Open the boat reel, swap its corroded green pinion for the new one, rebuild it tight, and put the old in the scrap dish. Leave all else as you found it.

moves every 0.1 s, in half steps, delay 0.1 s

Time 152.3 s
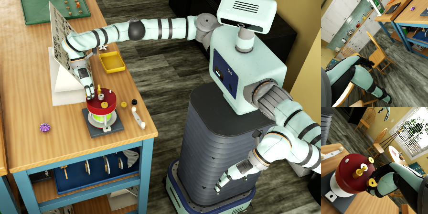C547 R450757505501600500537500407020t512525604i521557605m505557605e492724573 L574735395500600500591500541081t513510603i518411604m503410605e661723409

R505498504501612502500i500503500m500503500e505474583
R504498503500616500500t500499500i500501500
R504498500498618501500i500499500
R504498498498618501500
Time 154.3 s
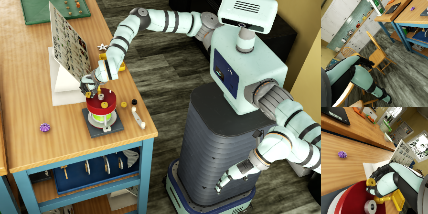C547 R451757505500600500410500544016t513526604i520556605m504554605e495704568 L574734395500600500591500541081t513510603i518411604m503410605e661723409

R502498504499384498500t500514496i499492498m501494498e488534603
R502498504499382498500t500512496m501495498
R504498503500382500500t500510497i500493498m500496498
R504498503497382499500t499509497i500494498m500496498
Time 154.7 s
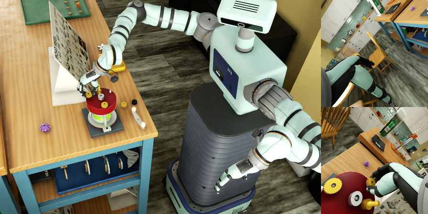C547 R450757505501600501405501469017t513526604i520556605m505554605e493710584 L574734395500600500591500541081t513510603i518411604m503410605e661723409

R504498503497382499500t499508498i499493498
R502498504497384499500t500511497i499491498m500493498
R501498502499384498500t501515495i498488497m500490497
R503498501499384498500t501512496i499491498m500492497
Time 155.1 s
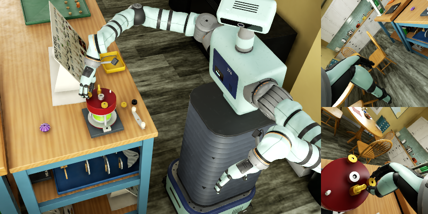C547 R450757505500600501475501403017t512527604i520557605m505556605e492722587 L574734395500600500591500541081t513510603i518411604m503410605e661723409

R503498501499392498500t500504499i499497499m500498499
R505498502499414498500t500499500i500501500m500501500
R506498503499486498500t500499500i500502500m500502500e502510474
R506498503500558500500t500498500i500503500m500503500
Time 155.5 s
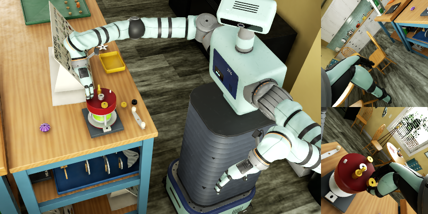C547 R450757505500600500541500409020t512524604i520557605m505556605e492724573 L574734395500600500591500541081t513510603i518411604m503410605e661723409

R504496507500598500500
R503498505500612500500i500501500m500502500
R503498501500616500500
R504498498498618501500
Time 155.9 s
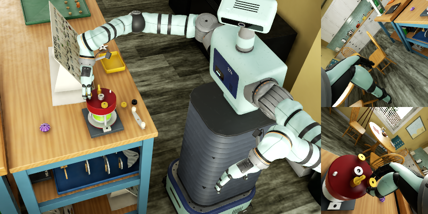C547 R450757506500600502469502405024t512523604i520560605m505560605e493721590 L574734395500600500591500541081t513510603i518411604m503410605e661723409

R504498498498616501500i500499500
R503496501498616501500
R503496501498618501500m500499500
R502496499498618501500
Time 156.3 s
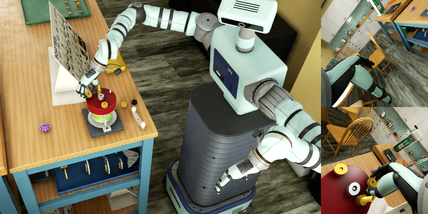C547 R451757505501600500406501465024t512523604i520559605m505560605e493712584 L574734395500600500591500541081t513510603i518411604m503410605e661723409

R500496500500618500500m500499500
R501496502503616501500t501501501m500498500e518460383
R503496501503606501500t501502501m500496500
R503494501501588502500t501499500m500496500
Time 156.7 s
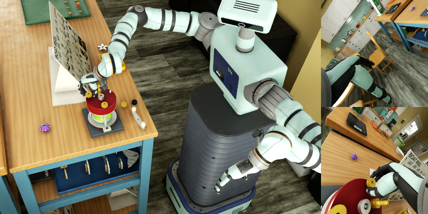C547 R450757505500600500413500550023t512523604i520559605m505558605e496704562 L574734395500600500591500541081t513510603i518411604m503410605e661723409

R502494504500530500500t501502499i500498500m501500500
R502496504500468500500t501509498i499495499m500498499
R501498506500422500500t502517495i499491498m500494497
R503498505499396498500t501514496i499493498
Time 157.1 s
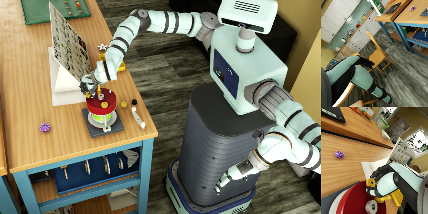C547 R450757504500600500416500555019t513525604i520557605m505556605e495704565 L574734395500600500591500541081t513510603i518411604m503410605e661723409

R503498505499386498500t501515495i499493498m500493498
R500498504500382500500t500516494i499491497m500492497
R500498504500382500500t500518493i499490497
R502498504499382498500m500491496
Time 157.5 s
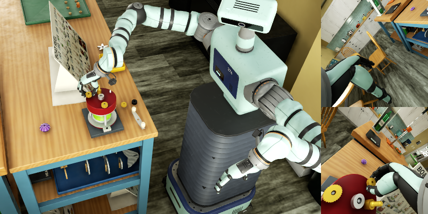C547 R451757505500600501404501471017t514527604i520557605m505556605e493713586 L574734395500600500591500541081t513510603i518411604m503410605e661723409

R502498504499382498500
R499496503497386499500
R499492503496408500500
R501490502496436500500
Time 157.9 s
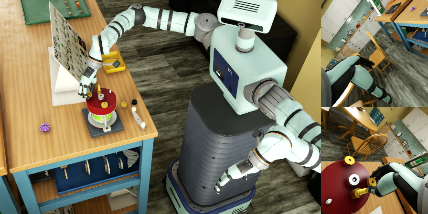C547 R450757505500600501459501409016t511528603i521557605m505556604e493721590 L574734395500600500591500541081t513510603i518411604m503410605e661723409

R503492501498464501500
R501494502500488500500t504516494
hold
hold
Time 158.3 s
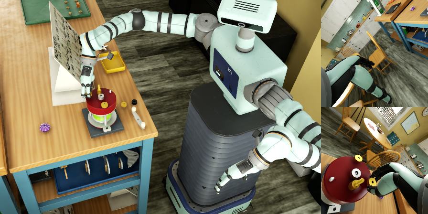C547 R450756505500600500481500402016t512527604i521557605m505556604e493722588 L574734395500600500591500541081t513510603i518411604m503410605e661723409

R504464503
R505432506
R522422525
R543430543t501515495i498491498m500492498e510458549
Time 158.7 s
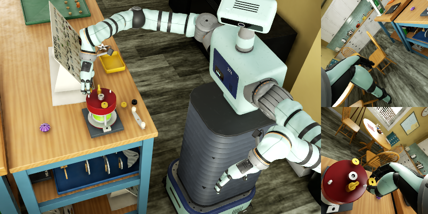C547 R451747506500600500481500402016t513527604i521557605m505556604e493717590 L574734395500600500591500541081t513510603i518411604m503410605e661723409

R563470564t502517493i498490497m500491497
R575516580
R572554578499502498500t502517494
R564578571501502497500
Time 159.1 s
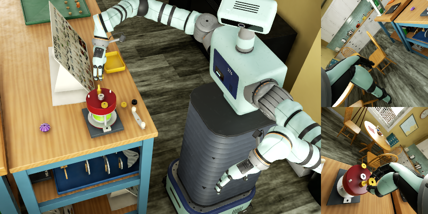C547 R465744520499600500480499402016t513527603i521557605m505556605e499715611 L574734395500600500591500541081t513510603i518411604m503410605e661723409

R561588565
R562590563
R562590563
R561588561
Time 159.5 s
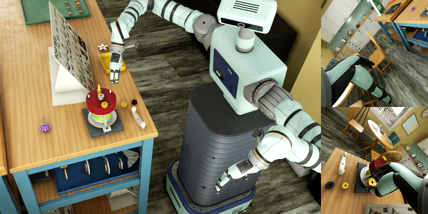C547 R478764534500600500480500402016t513527604i521556605m505556605e509719627 L574734395500600500591500541081t513510603i518411604m503410605e661723409

R555582555
R544574545
R529570530500502500500
R515564515
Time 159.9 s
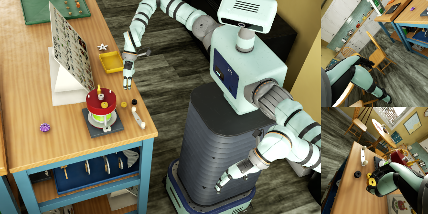C547 R489782545500600500479500402016t513527604i521556605m505556605e516721635 L574734395500600500591500541081t513510603i518411604m503410605e661723409

R507550505
R504536503
R501518502
Rt501514495i498493498m500494498
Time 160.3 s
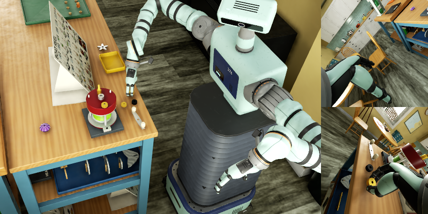C547 R490793546500600500479500402016t513527604i521556605m505556605e516726635 L574734395500600500591500541081t513510603i518411604m503410605e661723408

Rt500505499i499498500m500498500
R503498501500502500500t500499500i500501500m500501500
Rt500499500i500501500m500501500
R500498500t500498500i500502500m500502500
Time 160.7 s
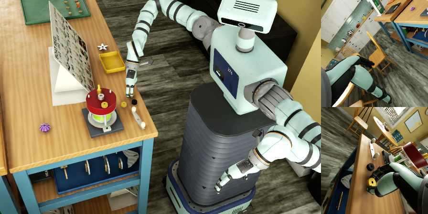C547 R490793546500600500478500402019t513526604i521557605m505557605e516726635 L574734395500600500591500541081t513510603i518411604m503410605e661723409

Rt500498500i500502500m500502500
Rt500496500i500504500m500504500
hold
Rt500495500i500501500m500501500
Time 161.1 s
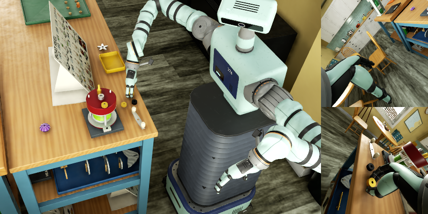C547 R490793545500600500478500402026t512522604i521561605m505560605e516726634 L574734395500600500591500541081t513510603i518411604m503410605e661723409

hold
Rm501500500
Ri499500500m500501500
hold
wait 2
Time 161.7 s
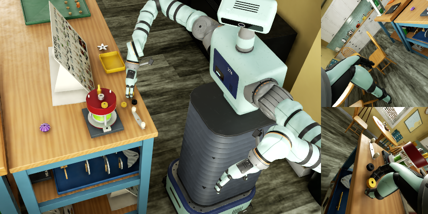C547 R490793545500600500478500402030t512518604i520561605m505561605e516726634 L574734395500600500591500541081t513510603i518411604m503410605e661723409

R502464499
R502428499500504500500t500499500
R501404502500526500500
R501386502500552500500
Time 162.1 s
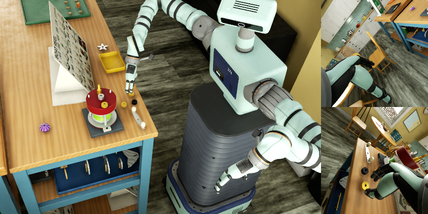C547 R490780545500600500470500405031t512518604i520561605m505561605e517718636 L574734395500600500591500541081t513510603i518411604m503410605e661723409

R504376503500568500500
R502376499499576498500
R496382488499584498500
R488394472499588498500e440476432
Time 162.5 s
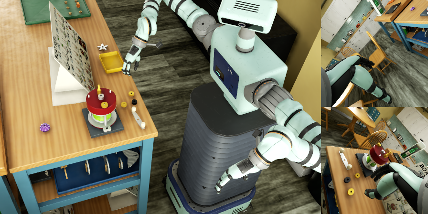C547 R490756545500600500428500430031t512518604i520561605m505562605e519709636 L574734395500600500591500541081t513510603i518411604m503410605e661723409

R477420447499590498500
R467446423502590499500
R460472401503586501500
R457488387501582502500
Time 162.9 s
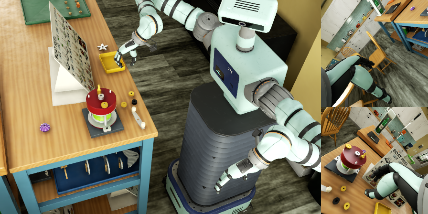C547 R482740529501600500400501499031t512518604i520561605m505562605e499700604 L574734395500600500591500541081t513510603i518411604m503410605e661722409

R456496385501580502500
R456500390501578502500e513440322
R459502400501572502500e538446329
R461504412499564503500e551466338
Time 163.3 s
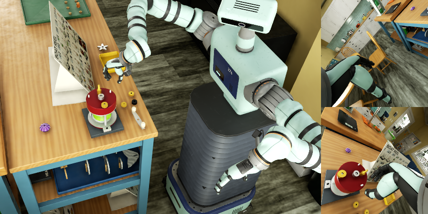C547 R472740504501600501416501555031t512518604i520561605m505562605e501687565 L574734395500600500591500541081t513510603i518411604m503410605e661723409

R469516432497550504500e547494370
R481530456497534504500e531520407
R489538479498516501500
R495534496498504501500
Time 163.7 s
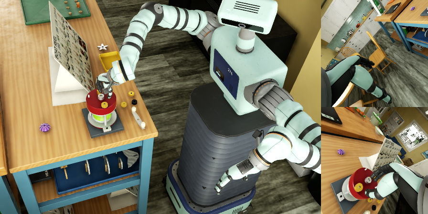C547 R467745493500600501434500576031t512518604i520561605m505562605e508688544 L574734395500600500591500541081t513510603i518411604m503410605e661723409

R502522504
R502506504
hold
hold
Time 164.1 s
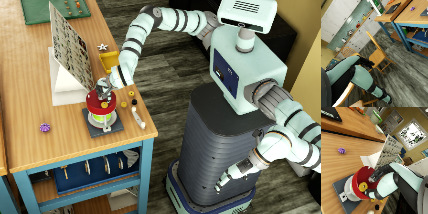C547 R467749493500600500435500576031t512518604i520561605m505562605e507690544 L574734395500600500591500541081t513510603i518411604m503410605e661723409

R502500504
hold
hold
hold
